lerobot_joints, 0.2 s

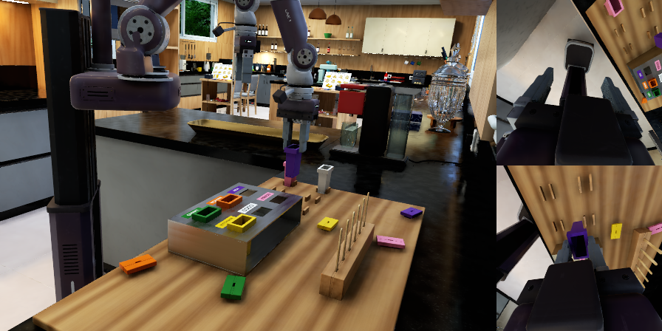R joints 9 34 20 103 1 23 -60, 435 -244 186, 1 1 -100, 77 -64 0, 33. L joints -27 11 9 118 0 42 28, 348 39 337, 0 0 -100, 0 -100 0, 94. Torso joints 943. Base. Camera 93 -1193 404, 22 94 -27, 98 -21 6
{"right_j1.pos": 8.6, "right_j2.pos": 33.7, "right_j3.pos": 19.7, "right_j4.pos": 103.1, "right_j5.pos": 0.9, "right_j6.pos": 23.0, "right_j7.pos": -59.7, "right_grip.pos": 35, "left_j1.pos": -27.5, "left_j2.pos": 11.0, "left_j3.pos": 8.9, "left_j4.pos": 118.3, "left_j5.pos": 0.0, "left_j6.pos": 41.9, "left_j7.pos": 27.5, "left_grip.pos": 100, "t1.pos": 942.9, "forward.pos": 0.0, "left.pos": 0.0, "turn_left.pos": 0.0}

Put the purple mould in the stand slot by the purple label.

{"right_j1.pos": 14.0, "right_j2.pos": 28.9, "right_j3.pos": 18.9, "right_j4.pos": 113.8, "right_j5.pos": 0.1, "right_j6.pos": 18.6, "right_j7.pos": -64.3, "right_grip.pos": 23, "left_j1.pos": -27.5, "left_j2.pos": 10.1, "left_j3.pos": 10.7, "left_j4.pos": 117.3, "left_j5.pos": -0.1, "left_j6.pos": 41.9, "left_j7.pos": 27.6, "left_grip.pos": 100, "t1.pos": 943.7, "forward.pos": 0.2, "left.pos": 0.0, "turn_left.pos": 0.0}
